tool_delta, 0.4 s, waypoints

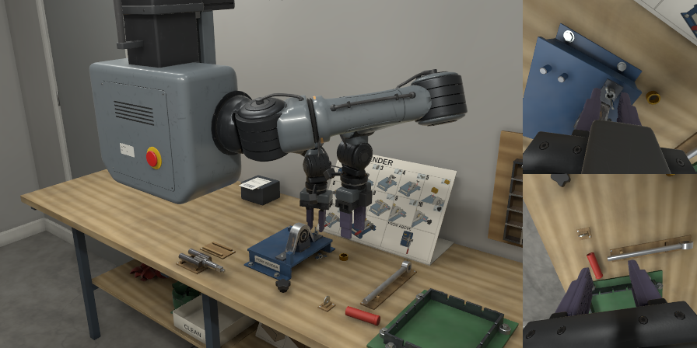R 220 608 1253, 0 100 0, 66 0 75, 52. L 152 734 1540, -1 100 0, 92 1 -38, 27. Base. Camera 818, -1 34 94, 100 3 0

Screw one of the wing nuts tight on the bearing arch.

L500501508500500573473 B500500500
